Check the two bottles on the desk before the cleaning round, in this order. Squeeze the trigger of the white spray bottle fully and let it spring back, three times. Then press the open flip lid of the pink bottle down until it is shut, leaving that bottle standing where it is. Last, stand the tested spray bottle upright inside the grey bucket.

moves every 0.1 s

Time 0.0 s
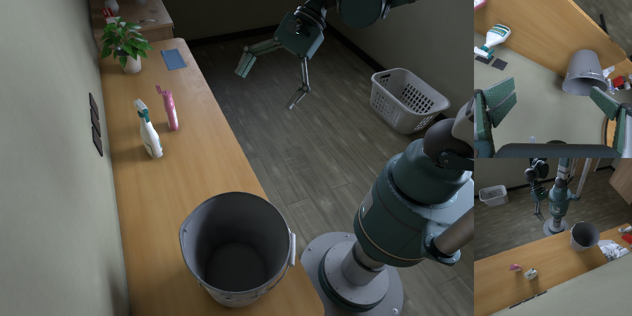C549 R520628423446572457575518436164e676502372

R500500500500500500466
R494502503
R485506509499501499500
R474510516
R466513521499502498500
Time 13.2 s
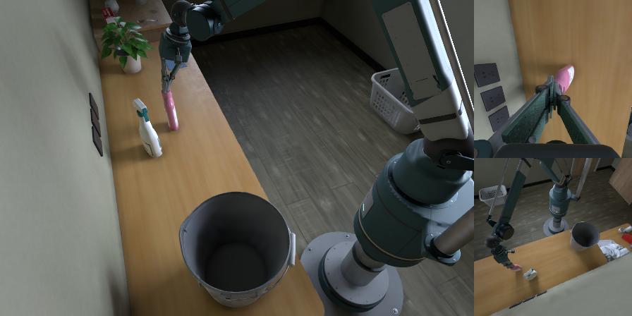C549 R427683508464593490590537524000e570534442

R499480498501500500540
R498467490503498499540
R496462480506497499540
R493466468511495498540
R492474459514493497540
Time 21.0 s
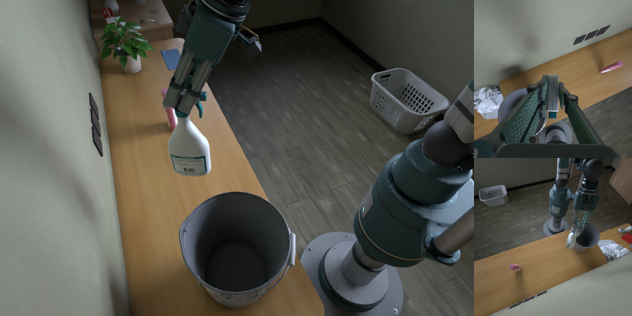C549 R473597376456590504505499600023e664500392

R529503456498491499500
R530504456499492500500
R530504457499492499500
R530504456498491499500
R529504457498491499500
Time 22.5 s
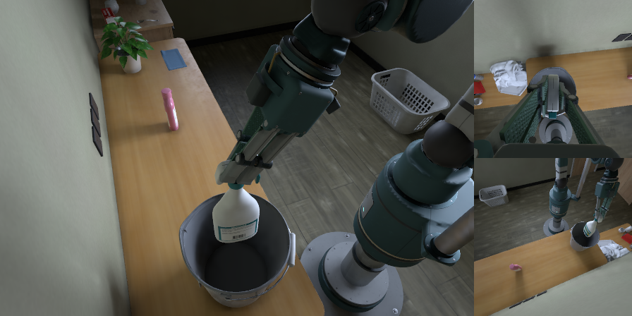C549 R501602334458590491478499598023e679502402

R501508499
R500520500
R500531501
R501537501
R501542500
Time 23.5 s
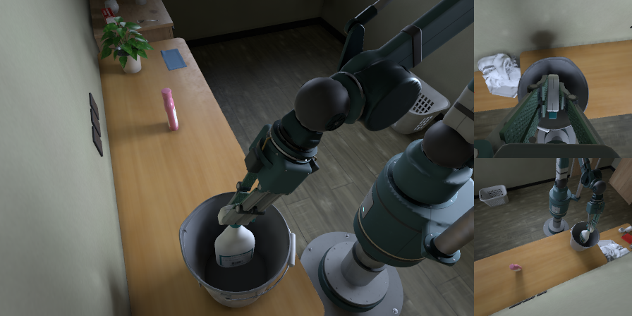C549 R501643334456589490478500598023e662499395

R501544501
R501543500
R502539500
R502533500
R501523500
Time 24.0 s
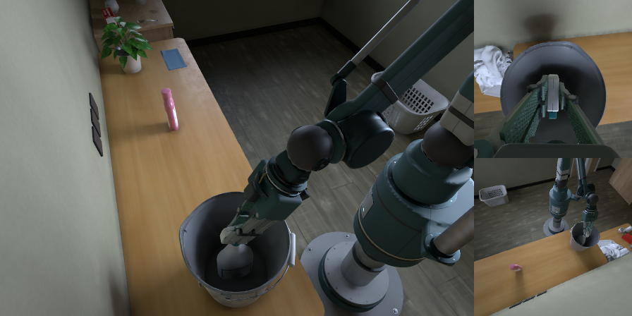C549 R502668334456589490478500598023e643499387

R501515500
R501510501
R501508501
R501503501
R501500500
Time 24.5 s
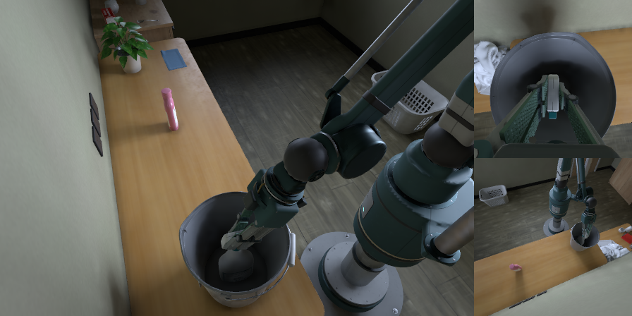C549 R502674334457590491478500598023e636500384

hold
hold
R500498500
hold
hold
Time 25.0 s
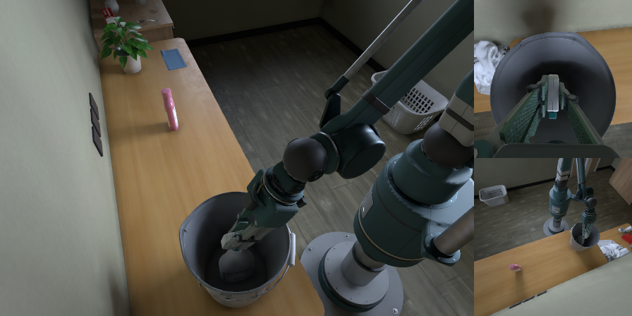C549 R502674334458590491478500598023e636500384

hold
R500500500500500500540
R500500500500500500540
R500500500500500500540
R500500500500500500540
hold
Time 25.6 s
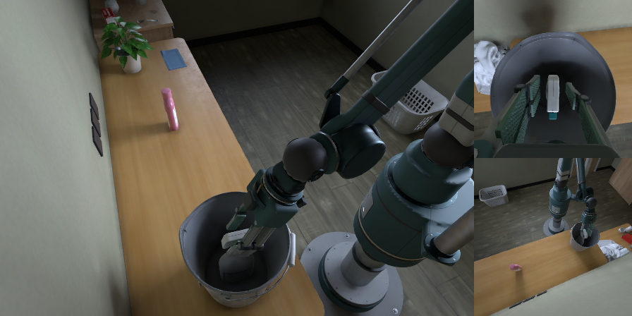C549 R502674334458590491478500598064e636500384

hold
R502497500
R505490501
R510480502
R515470503
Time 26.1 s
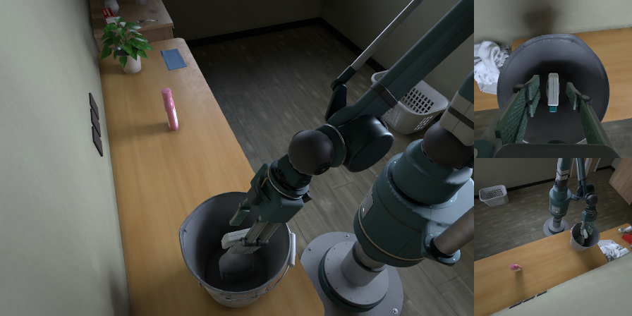C549 R505668335458590491478500598065e643499387

R518463504
R519460505
R519460505
R518462504
R515468503
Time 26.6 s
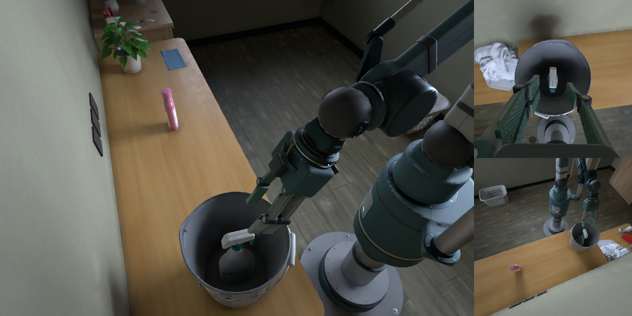C549 R515646337459591491478500598065e671501399

R510477502
R506486501
R503494500
hold
hold
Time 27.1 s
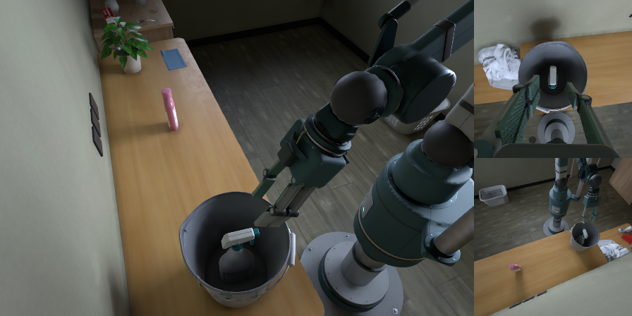C549 R517641338458590491478500598065e679502403

hold
hold
hold
hold
hold
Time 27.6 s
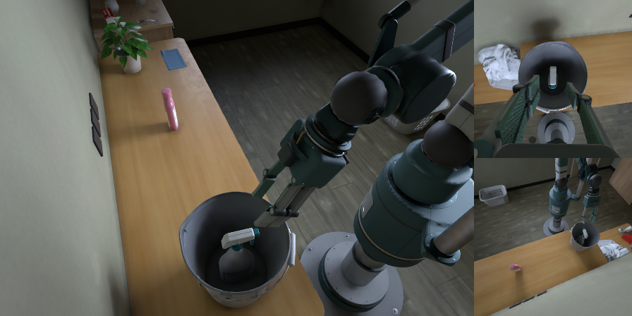C549 R517641338458590491478500598065e679502403

hold
hold
hold
hold
hold
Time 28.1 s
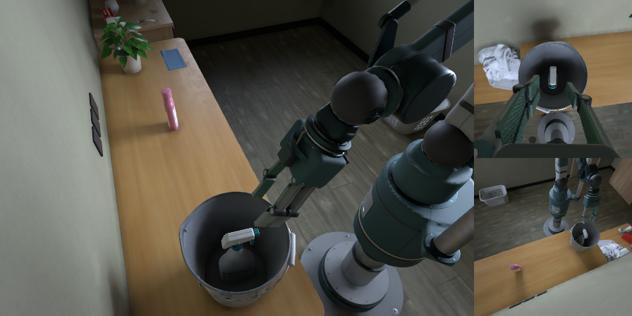C549 R517641338458590491478500598065e679502403

done
